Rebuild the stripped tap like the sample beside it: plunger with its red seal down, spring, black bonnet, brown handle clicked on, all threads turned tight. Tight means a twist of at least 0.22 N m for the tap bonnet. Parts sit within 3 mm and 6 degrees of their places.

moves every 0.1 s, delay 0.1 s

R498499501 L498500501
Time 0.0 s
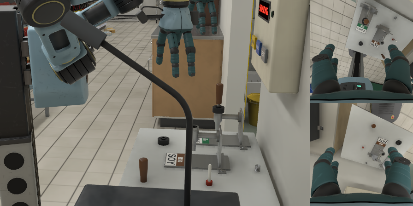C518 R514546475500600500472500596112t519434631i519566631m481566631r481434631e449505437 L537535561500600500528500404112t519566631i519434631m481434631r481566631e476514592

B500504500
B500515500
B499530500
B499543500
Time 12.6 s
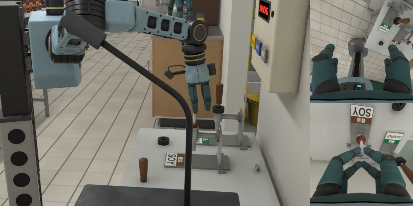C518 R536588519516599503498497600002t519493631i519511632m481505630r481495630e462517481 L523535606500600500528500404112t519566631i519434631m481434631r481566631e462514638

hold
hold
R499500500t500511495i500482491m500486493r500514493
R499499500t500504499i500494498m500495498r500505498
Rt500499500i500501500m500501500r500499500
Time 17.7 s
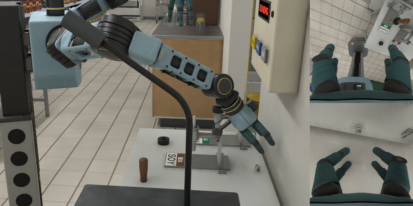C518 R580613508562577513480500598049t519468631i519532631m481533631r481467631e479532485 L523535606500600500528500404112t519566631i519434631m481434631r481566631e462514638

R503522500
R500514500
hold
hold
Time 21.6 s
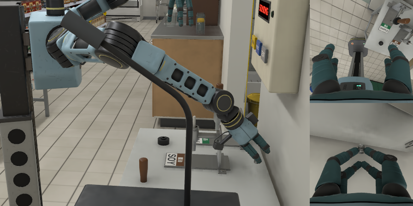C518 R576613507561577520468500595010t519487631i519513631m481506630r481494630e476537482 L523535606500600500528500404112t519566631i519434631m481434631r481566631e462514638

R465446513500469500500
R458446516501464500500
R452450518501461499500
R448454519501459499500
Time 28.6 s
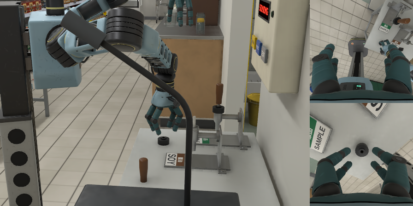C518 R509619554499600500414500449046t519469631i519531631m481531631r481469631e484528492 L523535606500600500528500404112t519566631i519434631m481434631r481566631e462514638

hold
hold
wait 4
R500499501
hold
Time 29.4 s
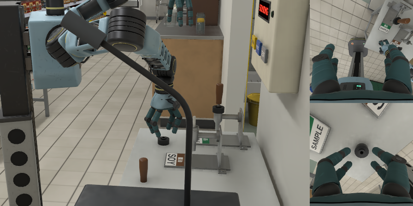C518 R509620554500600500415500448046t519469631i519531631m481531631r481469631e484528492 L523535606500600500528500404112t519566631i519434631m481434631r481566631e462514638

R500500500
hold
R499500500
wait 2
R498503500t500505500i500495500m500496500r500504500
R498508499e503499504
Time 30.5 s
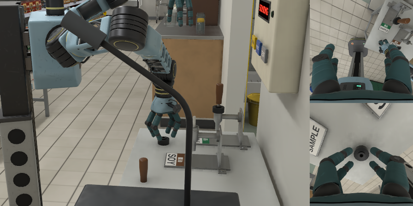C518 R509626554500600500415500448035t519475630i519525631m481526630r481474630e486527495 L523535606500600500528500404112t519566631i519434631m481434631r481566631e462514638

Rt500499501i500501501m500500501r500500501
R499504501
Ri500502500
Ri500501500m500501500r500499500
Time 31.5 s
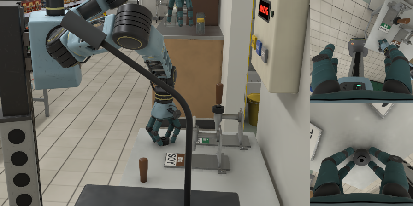C518 R509628554500600500415500448026t519479631i519522631m481522631r481478631e487527497 L523535606500600500528500404112t519566631i519434631m481434631r481566631e462514638

Rt500506500i500495500m500495500r500505500
Rt500506500i500495500m500495500r500505500
Rt500500499i500495500m500500499r500505500
Rt500504498i500495498m500494498r500505498
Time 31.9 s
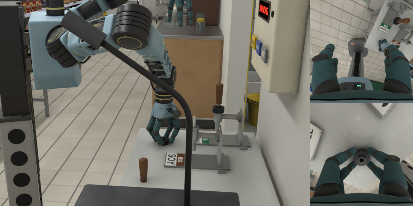C518 R509628554500600500415500448019t519483632i519519631m481520632r481481631e487527497 L523535606500600500528500404112t519566631i519434631m481434631r481566631e462514638

Rt500509496i500487495m500486495r500512495
Rt500514495i500481492m500479492r500518492
R499495500t500513495i500481492r500519492
R499489500500499500500
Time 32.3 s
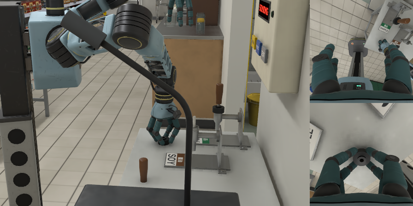C518 R509628554500600500415500448015t519485630i519517631m481517631r481484630e487527496 L523535606500600500528500404112t519566631i519434631m481434631r481566631e462514638

R500479497500496500500
R503468493500491500500
R507458486500484500500
R513449479500476500500
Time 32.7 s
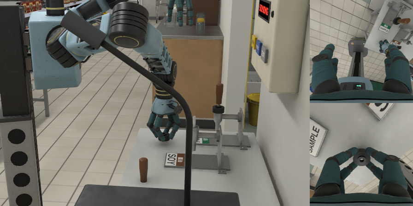C518 R510621552500600500418500443015t519486630i519517631m481517631r481484630e483525492 L523535606500600500528500404112t519566631i519434631m481434631r481566631e462514638

R517445471500469500500
R521443465499463500500
R523444460499459500500
R525445457499457500500
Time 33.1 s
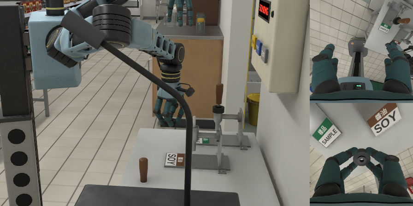C518 R516604543500600501441501419015t519486630i519517631m481517631r481484630e472527482 L523535606500600500528500404112t519566631i519434631m481434631r481566631e462514638

R526450456499459500500e484514486
R526456456499463500500
R525466459499469500500
R522478462499476500500
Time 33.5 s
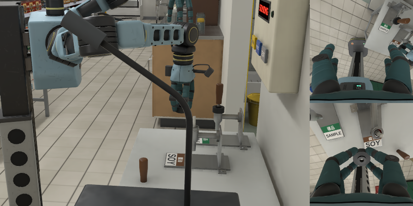C518 R525589529500600501481501402015t519486630i519517631m481517631r481484630e467531478 L523535606500600500528500404112t519566631i519434631m481434631r481566631e462514637

R517491470499483500500
R511502480499489500500
R506507489499493500500
R502506495
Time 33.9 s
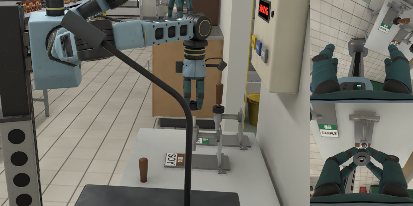C518 R531586520500600501500501400015t519486630i519517631m481517631r481484630e467532477 L523535606500600500528500404112t519566631i519434631m481434631r481566631e462514638

hold
hold
hold
hold
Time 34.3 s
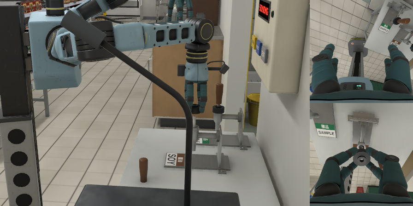C518 R531587519500600500502500400015t519486630i519517631m481517631r481484630e467533477 L523535606500600500528500404112t519566631i519434631m481434631r481566631e462514638

R499501501
R499503501
R499505501t499510497i501481492m501481492
R499506501
R499506501
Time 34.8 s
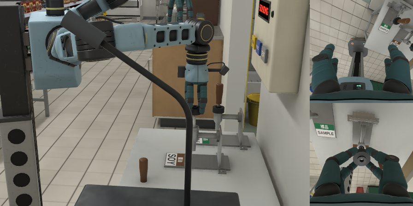C518 R531589519500600500502500400015t519485631i519516631m481517631r481484630e467533478 L523535606500600500528500404112t519566631i519434631m481434631r481566631e462514637

R499507501
R499507501
R498507500
R498507500
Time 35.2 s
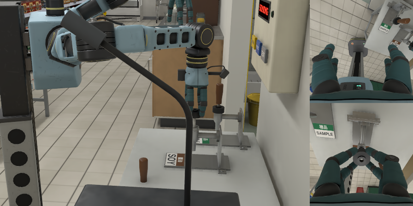C518 R532591519500600500502500400015t519485631i519516631m481517631r481484630e467533478 L523535606500600500528500404112t519566631i519434631m481434631r481566631e462514637

R498507500
R499507501
R499507501
R499506501
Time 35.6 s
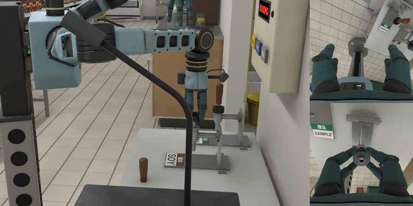C518 R531594519500600500502500400015t519485631i519516631m481517631r481484630e468534477 L523535606500600500528500404112t519566631i519434631m481434631r481566631e462514637

R499506501
R499507501
R499507501
R498507501
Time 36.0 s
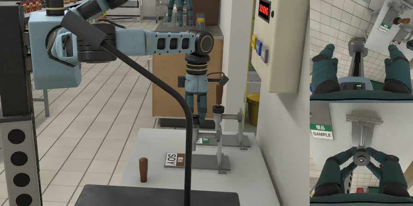C518 R532596520500600500502500400015t519485631i519516631m481517631r481484630e468534478 L523535606500600500528500404112t519566631i519434631m481434631r481566631e462514637

R498507501
R498507501
R499507500
R499506500
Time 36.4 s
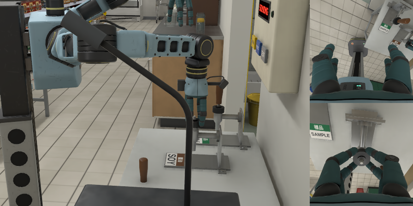C518 R532599520500600500502500400015t519485631i519516631m481517631r481484630e468534478 L523535606500600500528500404112t519566631i519434631m481434631r481566631e462514637

R499506500
R499505501
hold
hold
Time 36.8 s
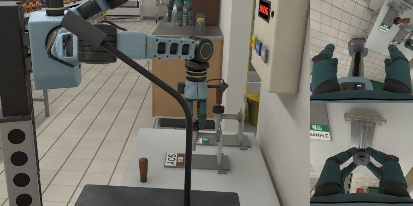C518 R531600520500600500502500400015t519485631i519516631m481517631r481484630e468534478 L523535606500600500528500404112t519566631i519434631m481434631r481566631e462514637

hold
R499501501500504500500
R499501501500509500500t499512495i501479490m501479491r501520491
R499501501500518500500t499513495i501479490m501478491r501520491
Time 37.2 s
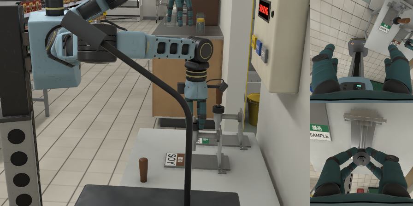C518 R531600520500600500499500400015t519485631i519516631m481517631r481484630e468534478 L523535606500600500528500404112t519566631i519434631m481434631r481566631e462514637

R499501501500526500500i501479490m501478490r501521491
R499501501500538500500i501479490m501478490r501520491e502501501
R499501501500548500500
R499501501500558500500
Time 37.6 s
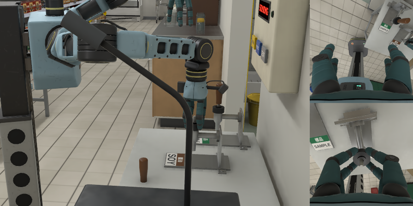C518 R531600519500600500464500407014t519486631i519516630m481517630r481484630e468534478 L523535606500600500528500404112t519566631i519434631m481434631r481566631e462514637

R499501501500566500500
R499501501500571500500
R499501501500573500500e501498501
R499501501500574500500
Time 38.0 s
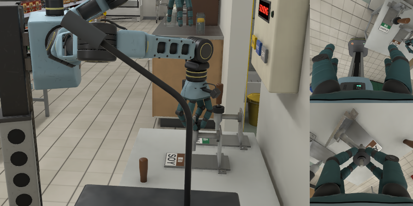C518 R531600519500600500410500455014t519486631i519516630m481517630r481484630e468533478 L523535606500600500528500404112t519566631i519434631m481434631r481566631e462514637

R499501501500574500500
R499501502500574500500
R499501502500574500500e501498501
R499501502501574500500
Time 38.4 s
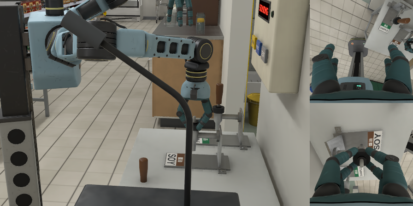C518 R531601519500600500406500534014t519486631i519516630m481517630r481484630e468533478 L523535606500600500528500404112t519566631i519434631m481434631r481566631e462514638

R499501502501574500500
R500501502501574500500
R500501502500574500500
R500501502500574500500e502496502
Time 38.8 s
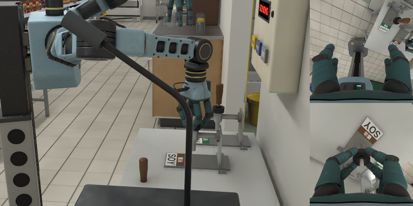C518 R531601519500600500459500591014t519485631i519516630m481517630r481484630e468532478 L523535606500600500528500404112t519566631i519434631m481434631r481566631e462514638

R500501502500573500500
R500501501501566500500i501479490m501479491r501521491
R500501501501557500500
R500501501500543500500
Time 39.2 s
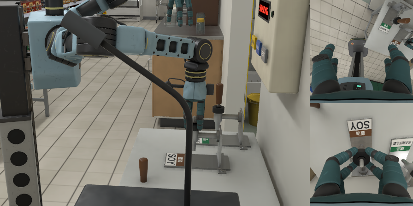C518 R531601519500600500531500595014t519485631i519516630m481517630r481484630e468531479 L523535606500600500528500404112t519566631i519434631m481434631r481566631e462514638

R500501501500530500500
R500501501500517500500
hold
Ri501480491m501479491r501521491
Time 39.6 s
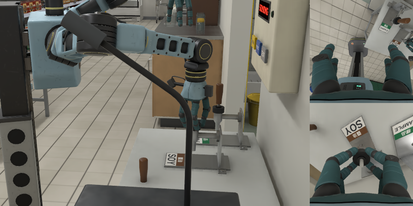C518 R531601519500600500555500584014t519485631i519516630m481517630r481484630e468530479 L523535606500600500528500404112t519566631i519434631m481434631r481566631e462514638

Ri501480491m501479491r501521491
Ri501480491m501479491r501521491
Ri501480491m501479491r501521491
R499499501i501480491m501479491r501521491
Ri501480490m501479491r501521490
Ri501480491m501479491r501521491
Ri501480491m501479491r501521491
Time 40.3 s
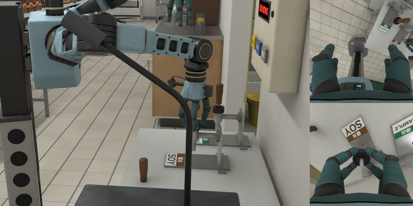C518 R531601519500600500555500583014t519485631i519516630m481517630r481484630e468530479 L523535606500600500528500404112t519566631i519434631m481434631r481566631e462514638

Ri501480491m501479491r501521491
Ri501480490m501479491r501521490
Ri501480490m501479491r501521490
Ri501480490m501479491r501521490
Ri501480491m501479491r501521491
Ri501480491m501479491r501521491
Ri501480491m501479491r501521491
Ri501480490m501479491r501521490
Ri501480490m501479491r501521490
Rt499507498i501488496m501488496r501512496
R500501501500499500500t500501500i500499500m500499500r500501500
R500501501500496500500t500498500i500502500m500502500r500498500
R500501501500491500500t500496500i500504500m500504500r500496500
R500502501500482500500t500491500i500508500m500508500r500493500
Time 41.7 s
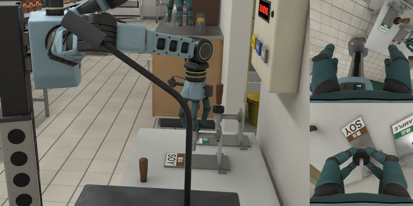C518 R531601520500600500553500585018t519483631i519517631m481518631r481481631e468529479 L523535606500600500528500404112t519566631i519434631m481434631r481566631e462514638

R500501500500470500500t499490500i500509500m500510500r500492500
R499500500500457499500t499491499i500506500m500506500
R498499500501444499500t499497500m500501500r500498500
R498499501500435500500t500501500r500501500
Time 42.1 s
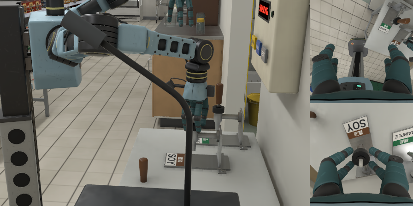C518 R532601520500600500521500598036t518473631i519525631m481527631r481474631e468530479 L523535606500600500528500404112t519566631i519434631m481434631r481566631e462514638

R498499501500429500500
R498499501500426500500e502505500
R499499501500425500500
R499499500500425500500
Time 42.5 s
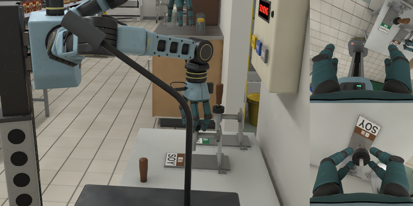C518 R532601520500600501447499585035t518475631i519526631m481525631r481475631e468532478 L523535606500600500528500404112t519566631i519434631m481434631r481566631e462514638

R499499500500425499500
R498499500500425499500
R498499501500425499500
R498499501500425500500e502503500
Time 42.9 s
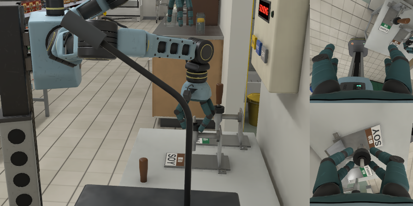C518 R532601520500600501400500508035t518475631i519526631m481525631r481475631e468533478 L523535606500600500528500404112t519566631i519434631m481434631r481566631e462514638

R498499501500425500500
R499499500500425500500
R499499500500425499500
R499499500500425499500
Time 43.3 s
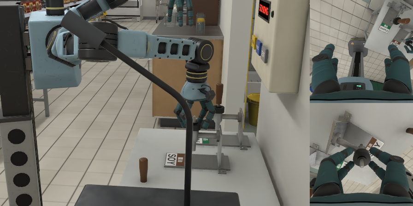C518 R532601520499600500427500432035t518475631i519526631m481525631r481475631e469533478 L523535606500600500528500404112t519566631i519434631m481434631r481566631e462514638

R498499501500425500500
R498499501500425500500e501503500
R498499501500425500500
R499499500500425500500
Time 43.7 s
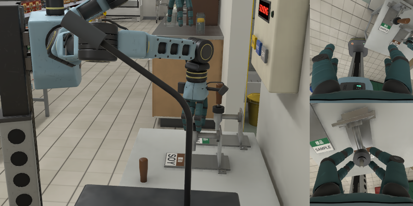C518 R531601520499600500490500400035t518475631i519526631m481525631r481475631e469534478 L523535606500600500528500404112t519566631i519434631m481434631r481566631e462514638

R499499500500425499500
R499499500500425500500
R498499501500425500500
R498499501500425500500
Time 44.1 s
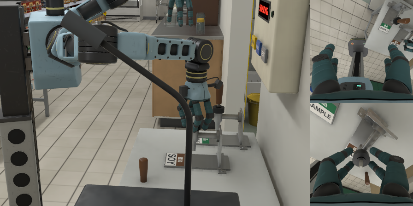C518 R532601519500600499574500433035t518475631i519526631m481525631r481475631e468535478 L523535606500600500528500404112t519566631i519434631m481434631r481566631e462514638

R498499501500425500500e500504499
R499499501500429500500
R499500500500438500500
R499500500500451500500
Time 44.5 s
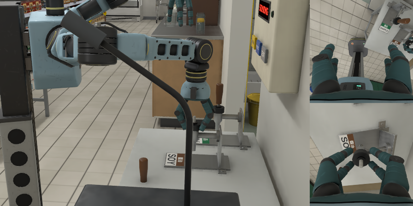C518 R532601520500600500600500496035t518475631i519526631m481525631r481475631e468536477 L523535606500600500528500404112t519566631i519434631m481434631r481566631e462514638

R499499500500466500500
R498499501500478500500
hold
hold
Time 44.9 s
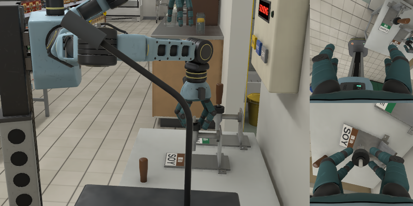C518 R532601520500600500594500534035t518475631i519526631m481525631r481475631e468536477 L523535606500600500528500404112t519566631i519434631m481434631r481566631e462514638

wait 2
R499499500
hold
Rt500505500i500496500m500496500r500505500
R499499501500502500500
